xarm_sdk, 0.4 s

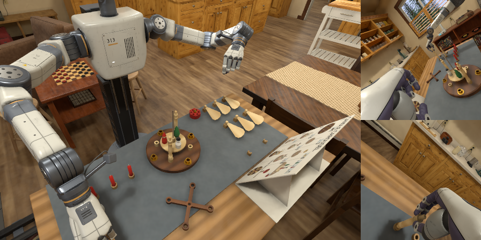R 755 -386 159, 1 0 -100, 100 0 1, 10, tips 15 33 124, 24 56 125, 7 59 125, -9 40 61, -20 39 56. L 517 295 290, 19 -36 -91, -43 81 -41, 18, tips 17 -24 107, 17 -70 108, 7 -44 74, -10 -40 66, -21 -39 59. Base. Camera 1019 -355 746, -57 46 -68, 61 79 2
right.set_servo_cartesian([755.4, -385.9, 159.2, 179.7, 0.1, 89.8])
right.set_gripper_position(88)
right.move_thumb(15.4, 32.7, 123.9)
right.move_index(24.0, 56.3, 125.1)
right.move_middle(6.5, 59.1, 125.1)
right.move_ring(-9.4, 39.9, 61.1)
right.move_little(-20.4, 39.2, 55.5)
left.set_servo_cartesian([516.8, 295.0, 289.9, -156.0, -0.1, -151.9])
left.set_gripper_position(157)
left.move_thumb(16.7, -24.0, 106.6)
left.move_index(17.1, -69.6, 107.7)
left.move_middle(6.6, -43.9, 73.7)
left.move_ring(-10.1, -40.0, 65.8)
left.move_little(-21.3, -39.3, 59.4)
base.move(0.0, 0.0, 0.0)

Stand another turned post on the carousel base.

right.set_servo_cartesian([755.1, -386.1, 170.1, 179.8, 0.1, 89.8])
right.set_gripper_position(0)
right.move_thumb(16.2, 42.0, 121.4)
right.move_index(22.7, 50.8, 123.2)
right.move_middle(6.3, 53.4, 123.0)
right.move_ring(-10.4, 39.9, 57.3)
right.move_little(-20.5, 39.8, 52.6)
left.set_gripper_position(160)
left.move_thumb(16.7, -23.9, 106.7)
left.move_index(16.2, -69.9, 107.1)
left.move_middle(6.6, -43.8, 73.0)
left.move_ring(-10.2, -40.0, 65.5)
left.move_little(-21.0, -39.4, 59.4)
